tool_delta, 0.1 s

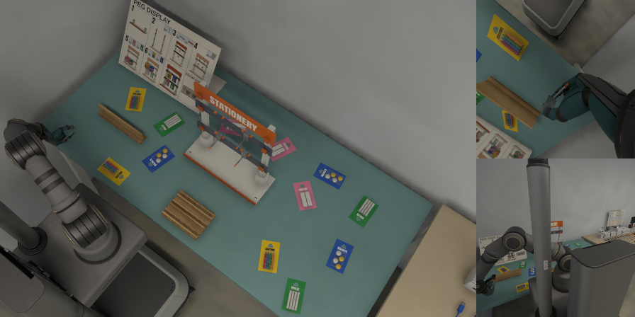R -553 1590 862, 70 31 65, -19 95 -25, 13, tips 13 23 105, 13 59 105, 6 37 54. Base. Camera 2453, 3 90 43, 100 -4 0

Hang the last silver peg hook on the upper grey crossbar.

R500500500500500500487t501507498i501493499m500500500 B501499500
